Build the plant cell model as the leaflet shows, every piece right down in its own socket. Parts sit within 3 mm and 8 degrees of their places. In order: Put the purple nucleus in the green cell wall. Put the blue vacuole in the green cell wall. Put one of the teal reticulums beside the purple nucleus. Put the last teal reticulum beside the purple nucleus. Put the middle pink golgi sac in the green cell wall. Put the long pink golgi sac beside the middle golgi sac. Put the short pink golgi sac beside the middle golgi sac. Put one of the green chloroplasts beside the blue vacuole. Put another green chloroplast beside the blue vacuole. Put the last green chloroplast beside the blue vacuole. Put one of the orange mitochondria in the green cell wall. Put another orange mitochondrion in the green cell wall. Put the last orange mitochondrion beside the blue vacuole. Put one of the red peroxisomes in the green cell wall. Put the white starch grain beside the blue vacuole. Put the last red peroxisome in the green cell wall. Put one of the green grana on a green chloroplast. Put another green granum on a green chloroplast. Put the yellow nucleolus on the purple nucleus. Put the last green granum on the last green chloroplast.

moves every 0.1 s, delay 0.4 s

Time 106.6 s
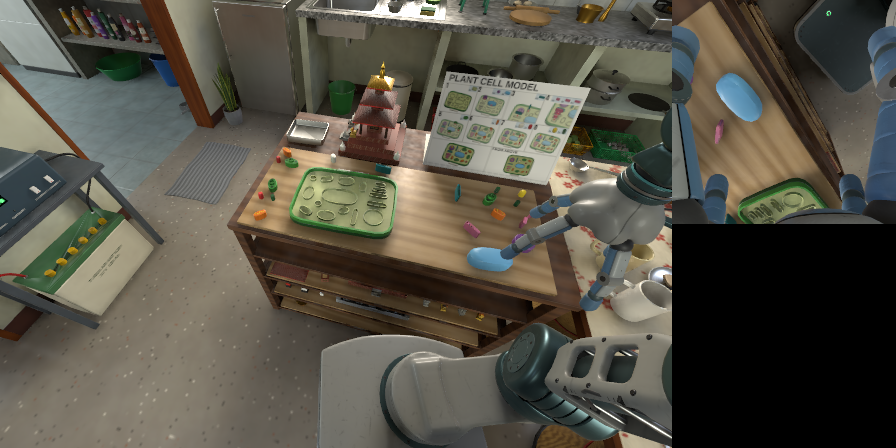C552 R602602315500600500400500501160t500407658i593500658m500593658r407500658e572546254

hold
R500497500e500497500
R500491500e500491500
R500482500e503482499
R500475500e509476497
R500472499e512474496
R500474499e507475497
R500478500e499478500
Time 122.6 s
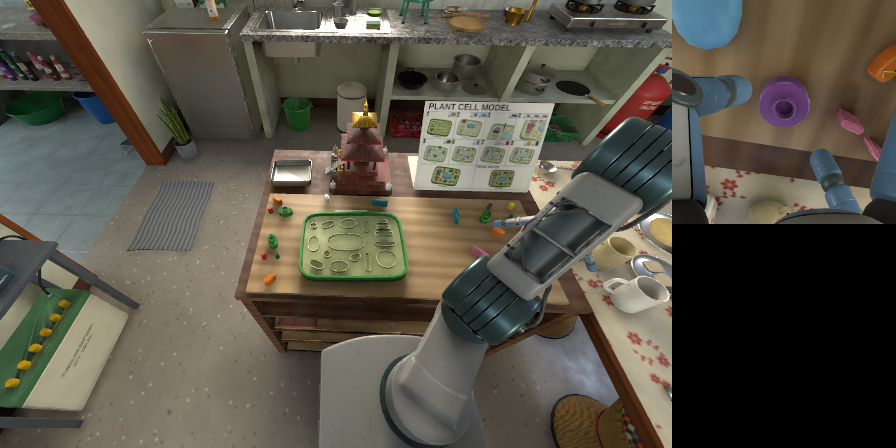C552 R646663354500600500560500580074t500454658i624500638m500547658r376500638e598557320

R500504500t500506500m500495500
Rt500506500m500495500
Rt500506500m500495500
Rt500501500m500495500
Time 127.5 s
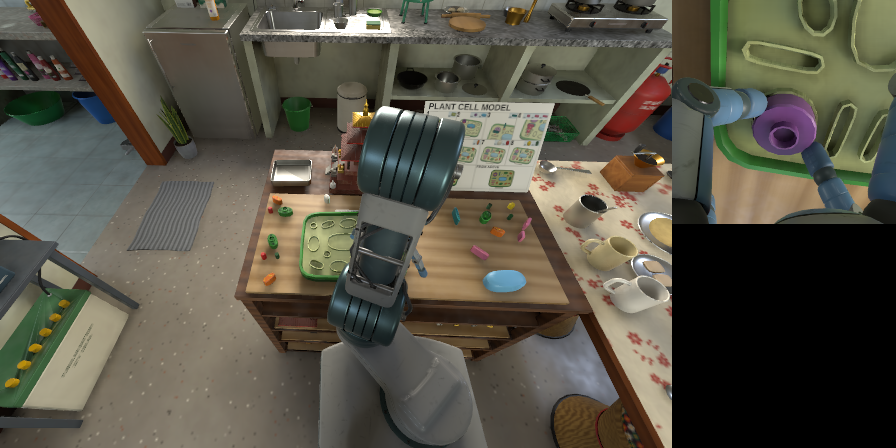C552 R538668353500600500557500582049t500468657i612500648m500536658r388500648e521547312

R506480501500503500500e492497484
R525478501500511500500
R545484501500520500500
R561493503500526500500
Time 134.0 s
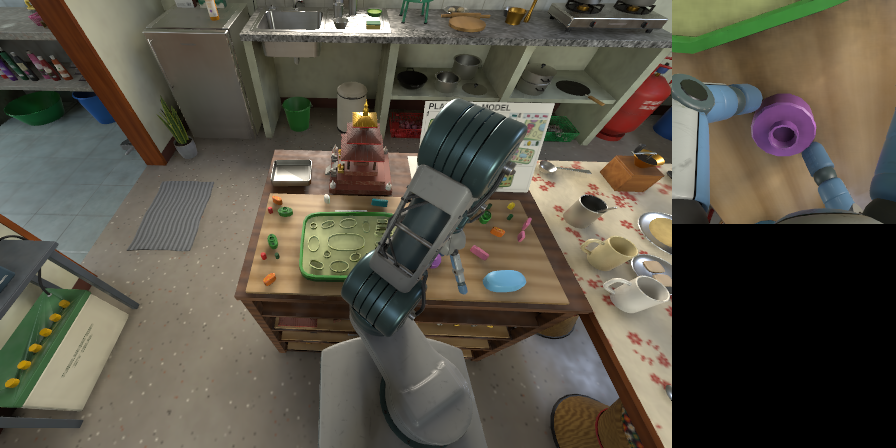C552 R573674354500600500590500543053t500463658i624500638m500536658r376500638e542551323

Rt500505498i495500504m500492497r505500504
Rt500505499i495500504r504500504
hold
Ri494500504m500493498r505500504
R500498500i494500505r503500502
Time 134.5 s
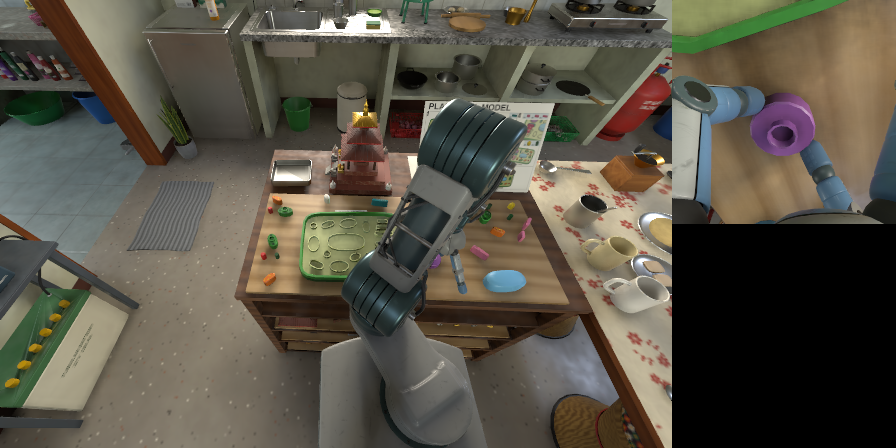C552 R573674354500600500590500543049t500465657i623500640m500534658r378500640e542551323

R500490500
R497480500r502500501
R483475499500498500500i501500499r504500503
R465477498499496500500i504500497
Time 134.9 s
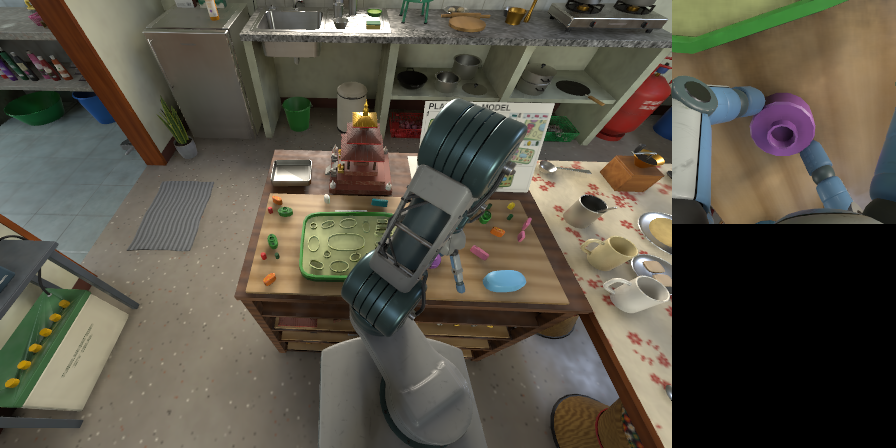C552 R573674354500600500590500543049t500466657i616500645m500534657r383500644e542551323

R450486498499495500500
R443495498500494500500
R445500498500494500500
R453501498500495500500
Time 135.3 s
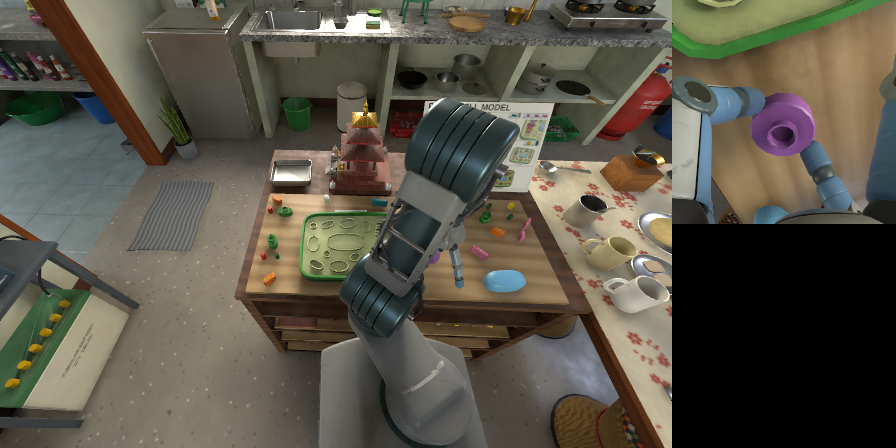C552 R568666354500600500589500545049t500466657i613500647m500534658r386500647e537549318

R468504499500497501500
R482506499500498501500e491503500
R493505499e495504502
hold
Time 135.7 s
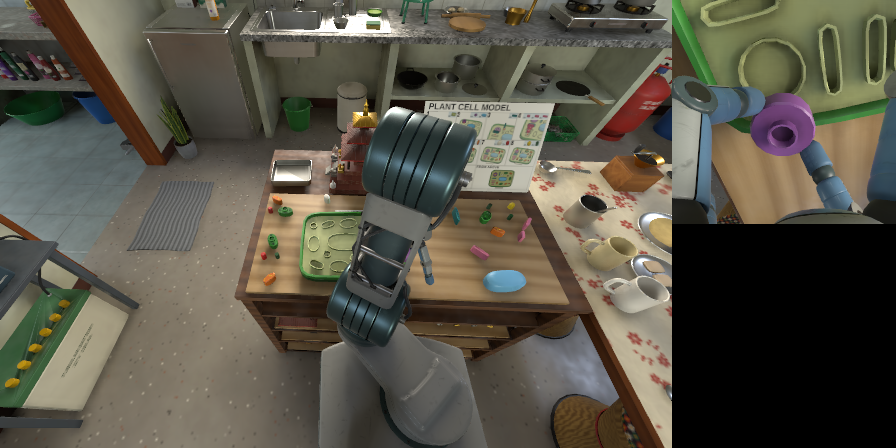C552 R546663354501600500585499552049t500466657i616500645m500534658r388500648e523546311

R501500501
hold
R500500500
R500502501
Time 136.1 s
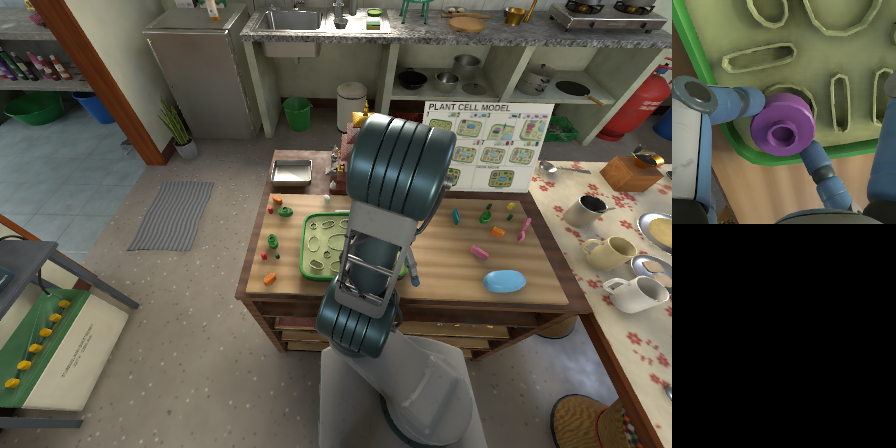C552 R539666353500600500584500554049t500466657i616500645m500534658r388500648e518547310

R500504501
R500505501
R500506500
R500506500
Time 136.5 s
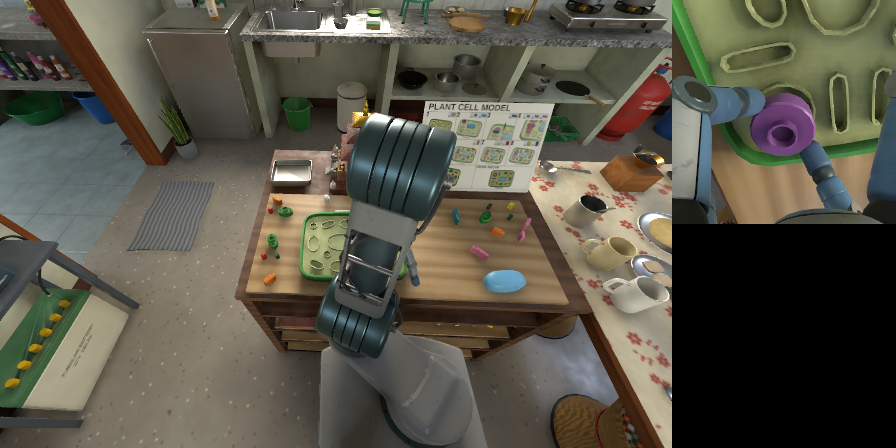C552 R539666354500600500584500554049t500466657i616500645m500534658r388500648e518547310

R500505500
R500505500
R500504500
R500503500
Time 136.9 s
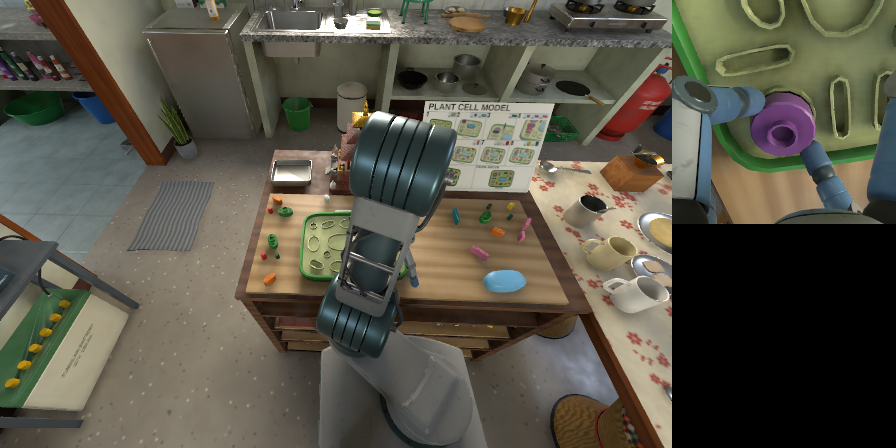C552 R538668354500600500584500554049t500466657i616500645m500534658r388500648e519548311

hold
hold
hold
Rt500503499m500496499
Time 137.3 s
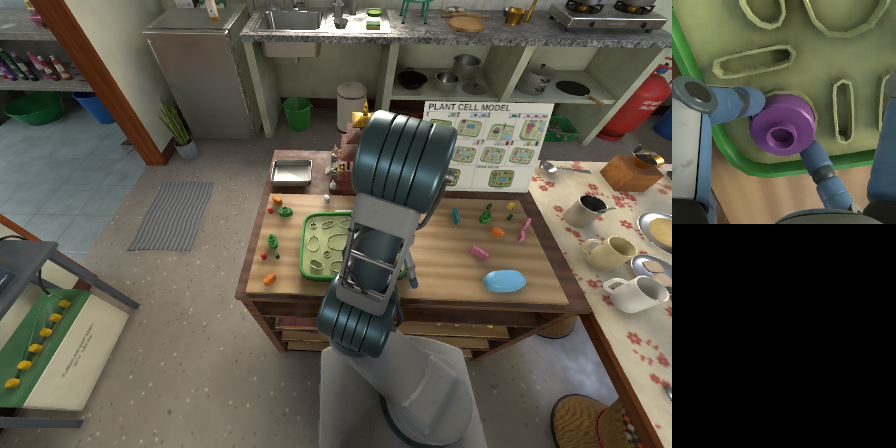C552 R539670354500600500584500554049t500466657i616500645m500534658r388500648e519548313

Rt500501500m500501500
Rt500498500m500502500
Rt500495500m500504500
R500498500t500493500i502500498m500506500r497500497
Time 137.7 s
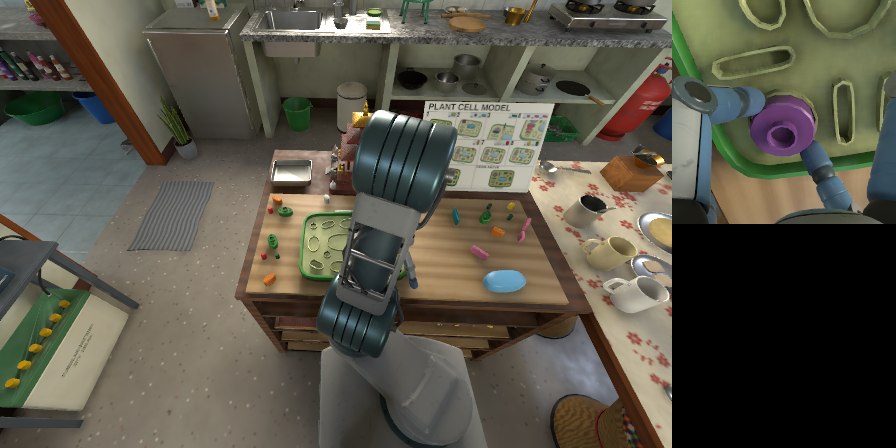C552 R539670354500600500584500554049t500466657i616500645m500534658r388500648e520548313

R500495500t500495500i505500496m500505500r492500494
R500488500t500498500i506500495m500503500r490500492
R500482500i505500495r491500493
R500486500
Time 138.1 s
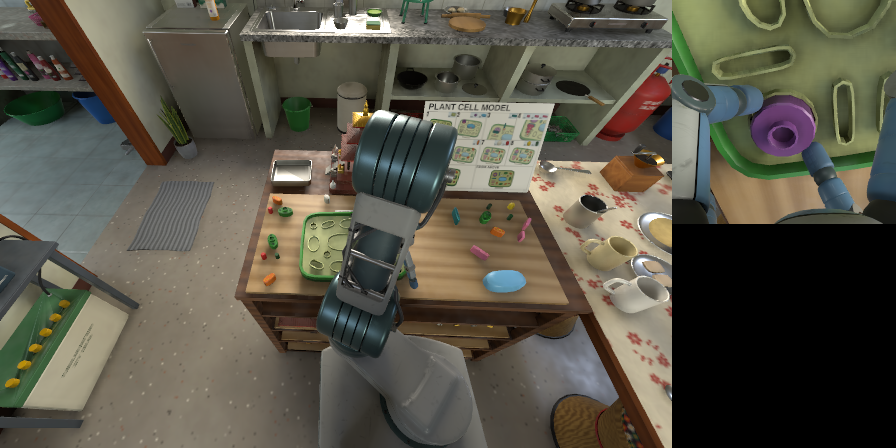C552 R539670354500600500584500554055t500463658i616500645m500537658r388500648e520548313

Ri502500498r497500497
hold
Ri501500499r499500499
R501499500t500495500m500505500
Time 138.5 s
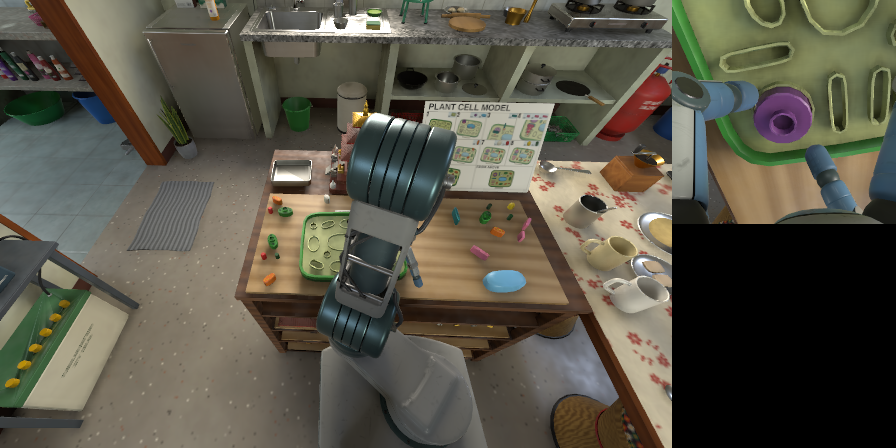C552 R539665354500600500584500554062t500459658i622500640m500541658r378500640e518547310

R507497499500498500500t500490500m500510500
R517494497500494500500
R534495493500488500500
R548498490500482500500
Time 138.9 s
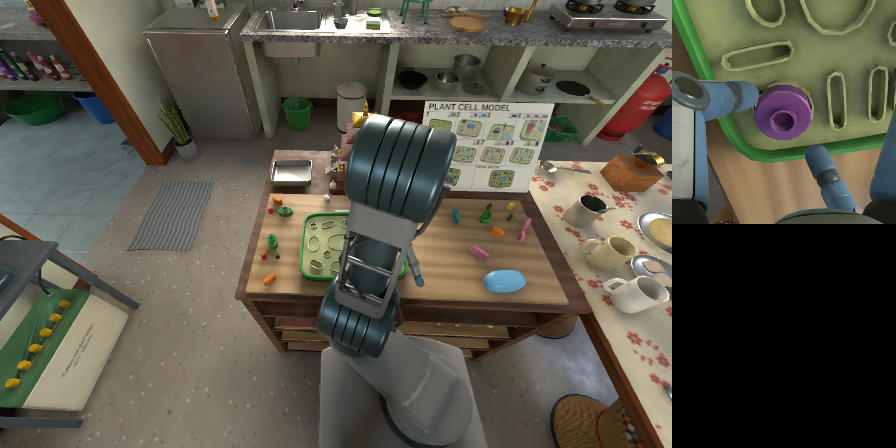C552 R539664354500600500584500554063t500459658i623500639m500541658r376500638e517547309

R557500488499479500500
R561500487499478500500
R563500487500478500500
R563500487500477499500
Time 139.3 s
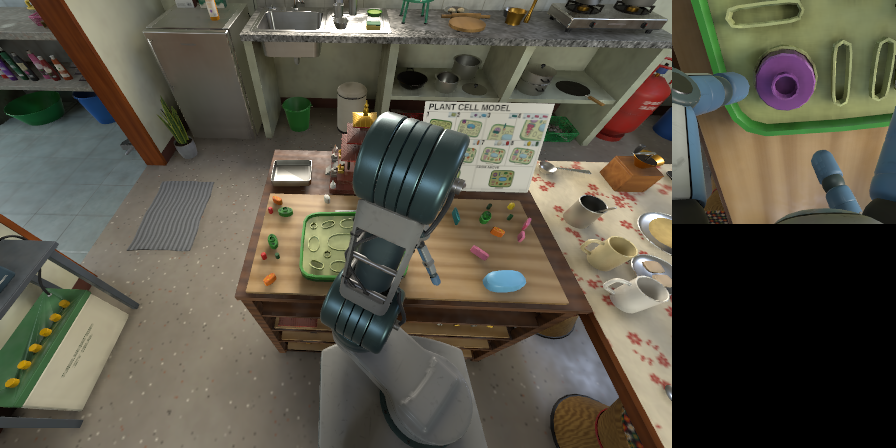C552 R549662352500600500577500564081t500450658i624500639m500550658r376500638e520546308

R562500487500477499500
R561500487500478499500
R562500487500478500500
R561500487500478499500e541511506
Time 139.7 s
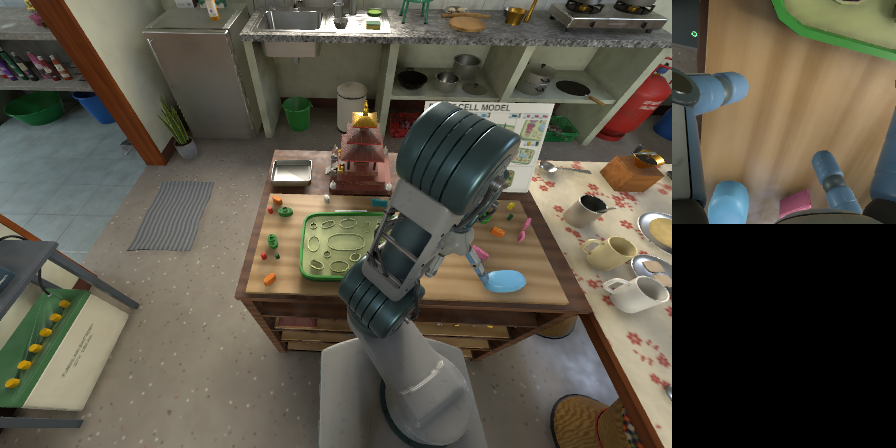C552 R574662346499600500552500585082t500449658i624500639m500550658r376500638e533546312

R555500489500480499500
R546500490500482499500
R535500493500487499500
R524500495500492499500
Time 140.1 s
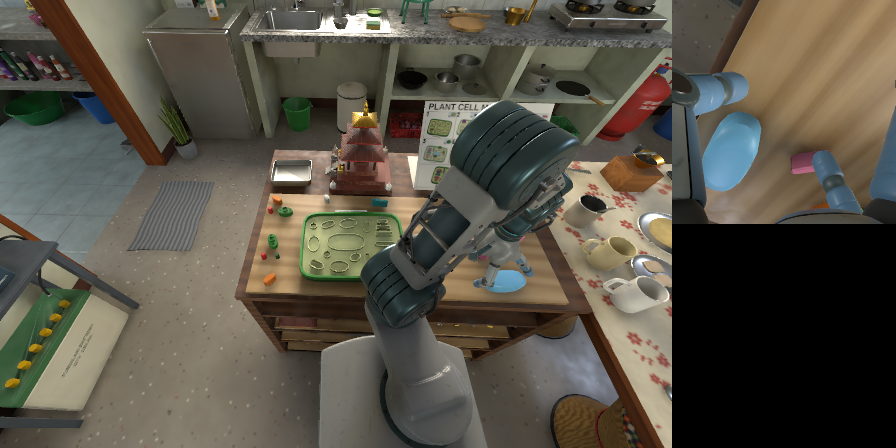C552 R601662340499600500521500598082t500449658i624500639m500550658r376500638e550548315

R511500498500496499500
hold
hold
hold
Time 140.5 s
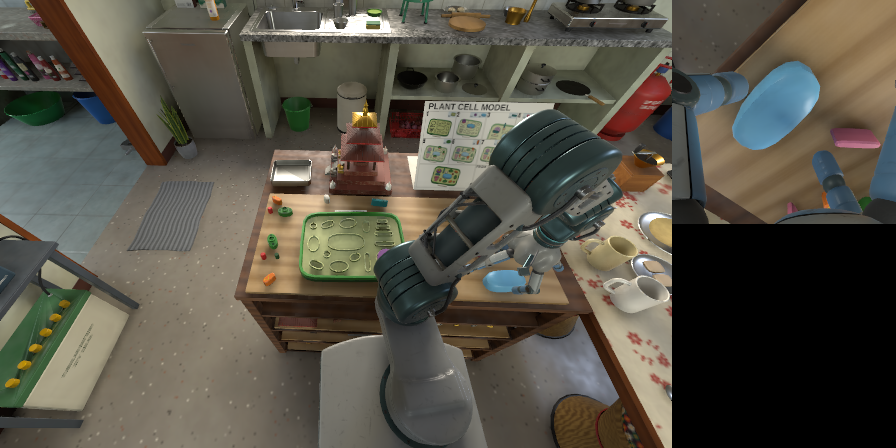C552 R618662336499600500498500600082t500449658i624500639m500550658r376500638e564552316

hold
R500507500t500505500m500494500
R500514499500499500500
R500520499t500505500
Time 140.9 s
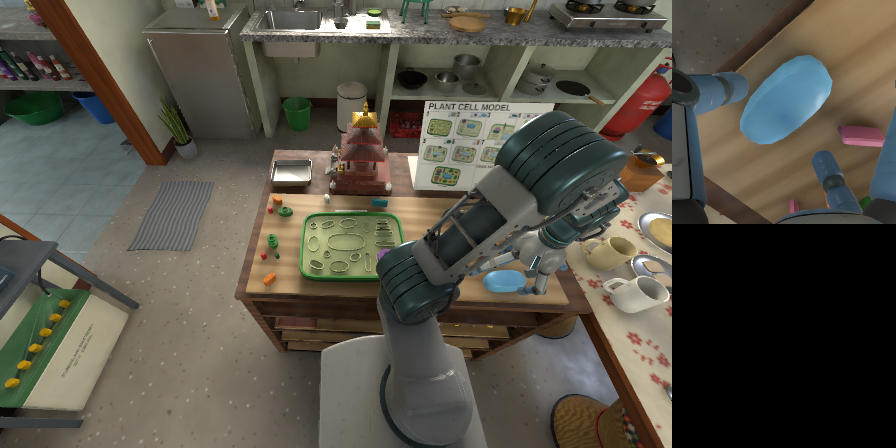C552 R620662335500600500495500600082t500449658i624500639m500550658r376500638e567553316

R500520499t500505500m500494500
R499515500t500505500m500494500
R500509500t500505500m500494500
R500504500t500505500m500494500
